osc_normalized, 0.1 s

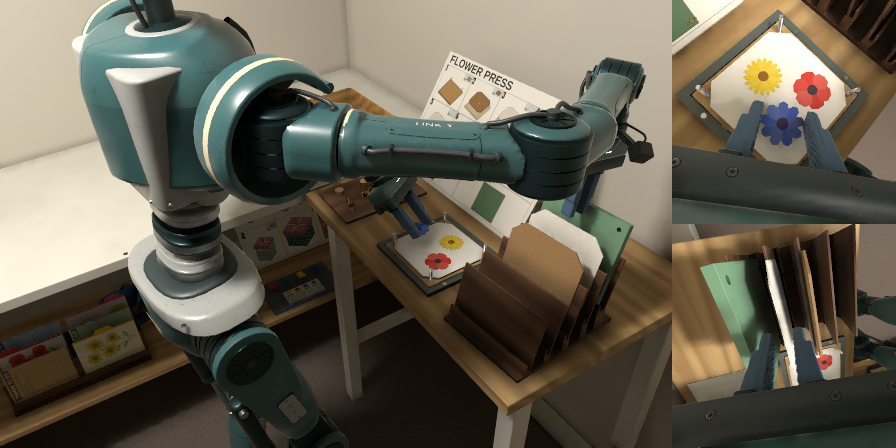R 491 -382 215, -22 1 -98, -97 10 22, 20. L 415 -101 67, 23 -57 -79, -92 -39 1, 43. Base. Camera -261 -784 793, 45 66 -60, 78 -61 -9

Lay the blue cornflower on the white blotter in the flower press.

[0.000, 0.000, 0.000, 0.000, 0.000, 0.000, 0.64, 0.001, 0.000, -0.054, 0.000, 0.000, 0.000, 0.27, 0.000, 0.000, 0.000]
